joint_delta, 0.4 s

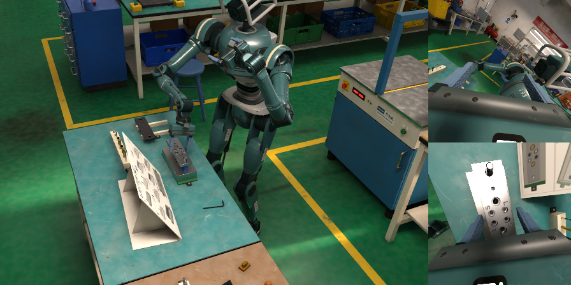R joints 61 11 -80 86 45 -77 5, 500 38 105, 33 14 -93, 89 -38 26, 72. L joints 65 39 -10 98 -44 87 -2, 375 162 607, -20 -97 -11, -90 14 41, 110. Torso joints 477. Base. Camera 1634 1284 1367, -60 -54 -59, -69 72 4

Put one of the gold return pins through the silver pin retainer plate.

R525532558510536455544500 L501500500499500500500500 B500500500
